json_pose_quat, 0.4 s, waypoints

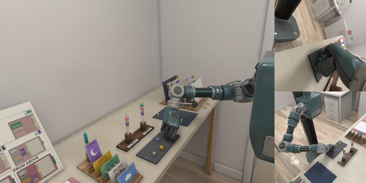R 435 -144 -2, 28 18 -94, -54 84 0, 7, tips 17 31 107, 18 62 107, 6 44 74, -10 41 66, -21 39 60. Base. Camera 91 488 480, 60 -74 -32, -79 -61 -8
{"arm": {"position": [0.435, -0.144, -0.002], "rotation": [0.162, -0.279, 0.945, 0.046], "gripper": 0.007, "thumb": [0.017, 0.031, 0.107], "index": [0.018, 0.062, 0.107], "middle": [0.006, 0.044, 0.074], "ring": [-0.010, 0.041, 0.066], "little": [-0.021, 0.039, 0.060]}, "base": [0.000, 0.000, 0.000]}

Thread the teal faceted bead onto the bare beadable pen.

{"arm": {"position": [0.435, -0.145, -0.004], "rotation": [0.162, -0.279, 0.945, 0.045], "gripper": 0.004, "thumb": [0.018, 0.033, 0.105], "index": [0.019, 0.058, 0.106], "middle": [0.006, 0.044, 0.072], "ring": [-0.010, 0.040, 0.064], "little": [-0.021, 0.039, 0.058]}}
